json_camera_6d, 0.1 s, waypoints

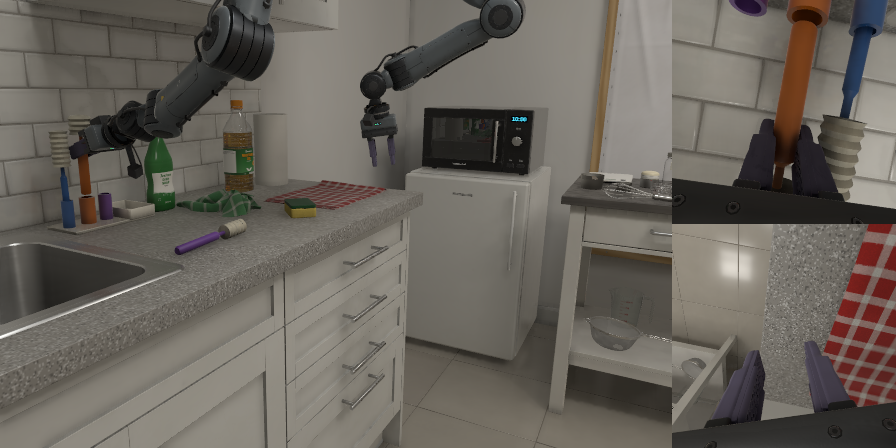R 133 -177 1537, 16 93 33, -98 9 20, 40. L -571 -163 1234, -82 22 53, -49 21 -85, 21. Base. Camera 1220, 1 -97 -24
{"right": {"position": [0.133, -0.177, 1.537], "rotation": [-0.155, 0.350, -0.924, -0.975, 0.094, 0.199], "gripper": 0.040}, "left": {"position": [-0.571, -0.163, 1.234], "rotation": [0.296, 0.953, 0.063, -0.488, 0.207, -0.848], "gripper": 0.021}, "base": [0.000, 0.000, 0.000]}

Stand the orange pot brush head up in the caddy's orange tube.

{"right": {"position": [0.133, -0.177, 1.537], "rotation": [-0.155, 0.350, -0.924, -0.975, 0.094, 0.199], "gripper": 0.040}, "left": {"position": [-0.572, -0.140, 1.239], "rotation": [0.290, 0.955, 0.054, -0.497, 0.198, -0.845], "gripper": 0.000}, "base": [0.000, 0.000, 0.000]}
